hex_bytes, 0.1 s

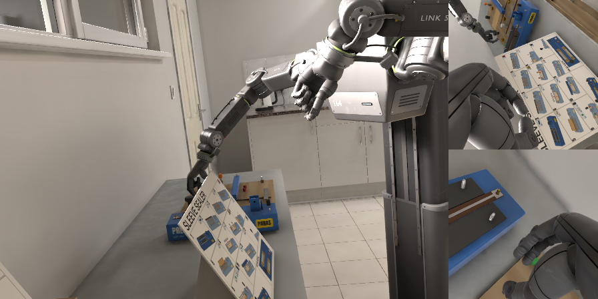R -136 422 1487, 18 98 -10, -96 15 -23, 27, tips 13 20 104, 20 59 105, 5 59 105, -8 34 56, -18 33 50. L 142 108 773, -53 82 -23, 10 -21 -97, 0, tips 15 -31 90, 16 -48 92, 5 -37 63, -9 -34 56, -18 -33 50. Base. Camera 535, -2 18 98, 99 13 0

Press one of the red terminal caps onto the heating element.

7B77FE7F57CE7FE8DFAA7800800800800800800800800800800800800800800800800800800800800800FE4800800800800800800800800800800800800800800800800800800
